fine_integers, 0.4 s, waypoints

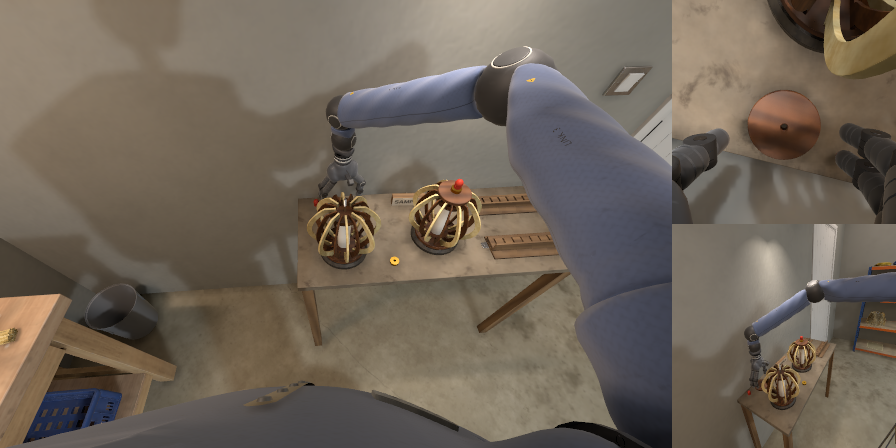R 859 86 70, 0 1 -100, -41 91 1, 112, tips 0 -68 177, 15 66 178, -15 67 178. Base. Head 8 53. Camera 133 8 864, 60 8 -80, 14 -99 0
85917,8646,6954,-6651,30703,89,11218,0,-6818,17668,1517,6644,17831,-1517,6656,17806,0,0,0,1363,9209

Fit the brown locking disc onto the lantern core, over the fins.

85923,8627,5986,-6639,30683,95,11309,0,-6860,17664,1517,6619,17830,-1517,6631,17805,6,2,-1,1370,9209
